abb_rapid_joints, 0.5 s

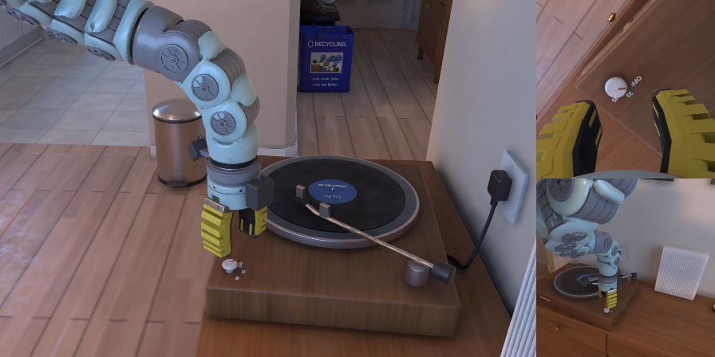R joints -34 -5 -27 23 -52 -25 26, 322 209 899, 0 1 -100, -10 100 1, 41. Torso joints 848. Camera 816 -203 1345, -63 61 -48, 69 73 1
MoveAbsJ [-33.6,-5.4,-26.7,22.9,-52.5,-24.8,26.5], vmax, fine, tool0;
g_MoveTo 41.2;
Set_torso [847.8];

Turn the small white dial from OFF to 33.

MoveAbsJ [-32.7,-5.6,-26.1,22.8,-51.7,-24.8,26.3], vmax, fine, tool0;
g_MoveTo 39.7;
